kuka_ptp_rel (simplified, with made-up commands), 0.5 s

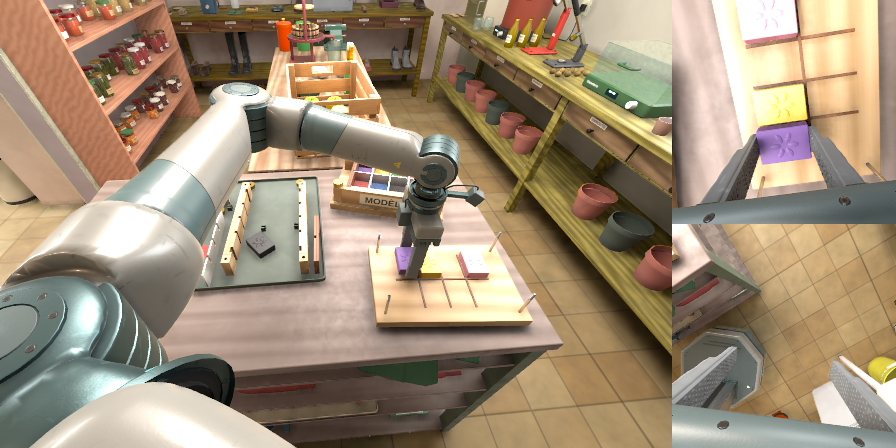R joints 101 73 -88 130 -80 98 -123, 432 -380 1031, 0 0 -100, 0 -100 0, 128. L joints 87 35 -96 110 -95 84 20, 563 147 891, 0 0 -100, -82 -57 0, 65. Torso joints 695. Base. Head 34 45. Camera 123 45 1423, 58 40 -71, 56 -83 0

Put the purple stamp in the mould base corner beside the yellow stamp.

L: PTP_REL {A1 -0.12, A2 0.21, A3 -0.06, A4 0.14, A5 -0.15, A6 -0.08, A7 -0.06}
L: GRIP(61.4)
